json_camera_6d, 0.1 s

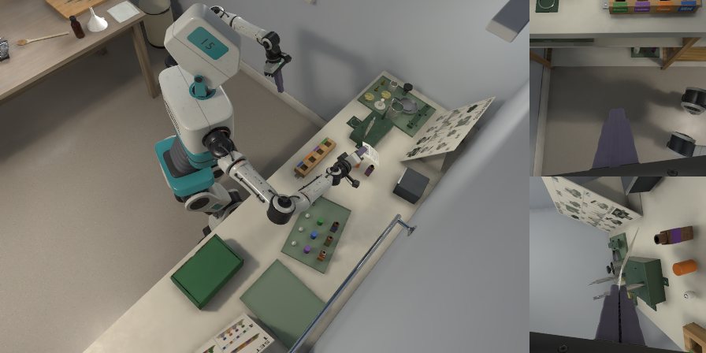R 430 -116 1602, 62 -45 64, -49 42 77, 0. L 77 -419 1760, 19 63 76, -55 71 -44, 0. Base. Camera 1487, 7 -49 -87
{"right": {"position": [0.430, -0.116, 1.602], "rotation": [0.608, 0.793, -0.042, -0.490, 0.417, 0.766], "gripper": 0.000}, "left": {"position": [0.077, -0.419, 1.760], "rotation": [0.811, 0.330, -0.483, -0.551, 0.706, -0.444], "gripper": 0.000}, "base": [0.000, 0.000, 0.000]}

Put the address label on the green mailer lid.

{"right": {"position": [0.380, -0.141, 1.608], "rotation": [0.716, 0.698, 0.022, -0.481, 0.470, 0.740], "gripper": 0.000}, "left": {"position": [0.077, -0.420, 1.760], "rotation": [0.811, 0.330, -0.482, -0.551, 0.707, -0.443], "gripper": 0.000}, "base": [0.000, 0.000, 0.000]}
